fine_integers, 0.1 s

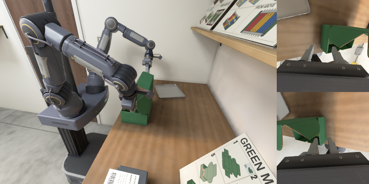R 467 -202 1017, 0 47 -88, -1 -88 -47, 30. L 471 217 1011, 0 -47 -88, -1 -88 47, 55. Base. Camera 593 -679 1381, -18 85 -50, 98 21 0
46721,-20198,101717,-26519,127,-35,3038,47067,21708,101071,26525,-195,12,5508,0,0,0

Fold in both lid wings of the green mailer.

49729,-20144,101827,-26524,364,-12,3038,50063,21543,101251,26500,93,-125,5508,2,4,0
